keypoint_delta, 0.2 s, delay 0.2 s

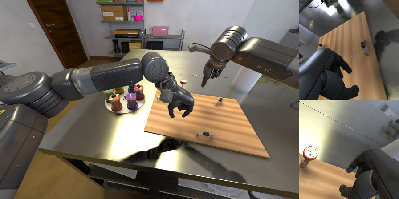R 269 274 453, -1 100 1, 46 0 89, 17, tips 15 24 124, 15 69 125, 6 43 74, -10 40 66, -21 39 59. L 114 318 277, -1 100 0, -100 -1 -8, 17, tips 15 -24 124, 16 -69 125, 6 -43 74, -10 -40 66, -22 -39 59. Base. Head 0 30. Camera 414, 0 65 76, 100 0 0

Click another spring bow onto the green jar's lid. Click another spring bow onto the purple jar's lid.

R591547490496499508507500489t500501500i500500500m500500500r500500500l500500500 L586514461497499511505499491t500500500i500500500m500500500r500500500l500500500 B500500500 E500499
